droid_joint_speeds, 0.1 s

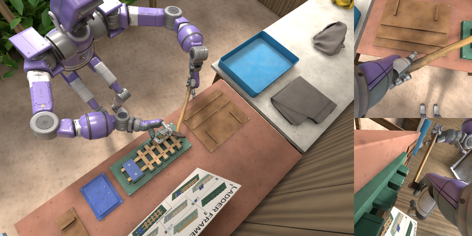R joints 120 37 -105 98 -30 -34 36, 705 -43 887, 99 -10 -13, 11 99 9, 7, tips 17 31 106, 17 64 108, 6 44 74, -10 40 66. L joints 118 54 -77 83 94 -87 63, 558 236 847, -44 -51 -74, -71 -31 63, 0, tips 64 -97 78, 22 -38 62, 6 -41 52, -12 -41 47. Torso joints 276. Base. Camera 890 -285 1770, -23 36 -90, 74 67 8

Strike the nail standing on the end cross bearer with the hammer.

[-0.04, -0.02, 0.02, -0.04, -0.04, 0.01, 0.02, 0.96, 0.000, 0.000, 0.000, 0.000, 0.000, 0.000, 0.000, 0.000, 0.000, 0.000, 0.000, 0.000, 0.00, -0.01, 0.00, -0.01, 0.00, 0.00, 0.00, 1.00, 0.000, 0.000, 0.000, 0.000, 0.000, 0.000, 0.000, 0.000, 0.000, 0.000, 0.000, 0.000, 0.000, 0.000, 0.000, 0.00]
